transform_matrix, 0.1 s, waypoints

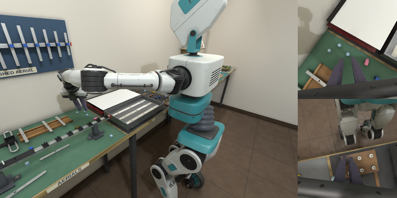R 253 -190 826, -19 7 -98, 35 94 0, 10. L 558 416 871, 24 -29 -93, -77 -64 0, 26. Base. Camera -232 754 1306, 56 -71 -42, -78 -63 3
right matrix: -0.917 0.348 -0.192 0.253 0.342 0.937 0.067 -0.190 0.203 -0.004 -0.979 0.826; gripper: 0.010
left matrix: 0.589 -0.771 0.243 0.558 -0.716 -0.637 -0.287 0.416 0.376 -0.005 -0.927 0.871; gripper: 0.026
base: 0.000 0.000 0.000

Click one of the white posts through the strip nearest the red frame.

right matrix: -0.911 0.361 -0.198 0.261 0.353 0.933 0.074 -0.183 0.212 -0.003 -0.977 0.846; gripper: 0.000
left matrix: 0.589 -0.771 0.243 0.559 -0.716 -0.637 -0.287 0.415 0.376 -0.005 -0.927 0.871
